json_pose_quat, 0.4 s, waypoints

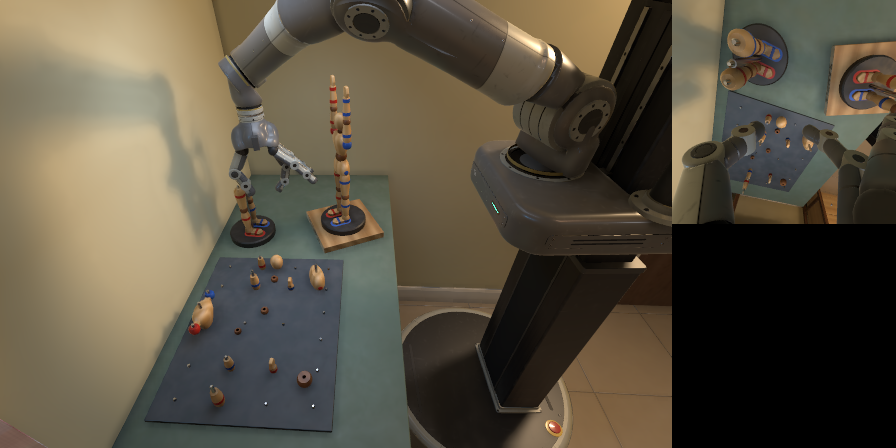R 653 -154 212, -2 11 -99, -97 -25 -1, 51, tips 0 -38 176, 30 125 157, 0 36 178, -30 125 157. Base. Camera 432 596 692, 4 -77 -63, -100 -2 -4
{"arm": {"position": [0.653, -0.154, 0.212], "rotation": [0.037, -0.789, 0.612, 0.042], "gripper": 0.051, "thumb": [0.000, -0.038, 0.176], "index": [0.030, 0.125, 0.157], "middle": [0.000, 0.036, 0.178], "ring": [-0.030, 0.125, 0.157]}, "base": [0.000, 0.000, 0.000]}

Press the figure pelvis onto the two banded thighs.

{"arm": {"position": [0.560, -0.052, 0.165], "rotation": [0.009, -0.798, 0.602, 0.015], "gripper": 0.050, "index": [0.030, 0.124, 0.157], "ring": [-0.030, 0.124, 0.157]}}
